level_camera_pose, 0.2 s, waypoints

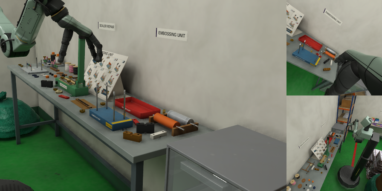R -240 181 1180, 0 100 0, 90 0 44, 115, tips 19 -13 148, 27 125 149, 5 126 150, -16 126 145. Base. Camera 534, 1 26 96, 100 -3 0
R440545545500600500590500544115t500500500i500500500m500500500r500500500 B500500500

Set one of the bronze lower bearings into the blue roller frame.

Rm500498500
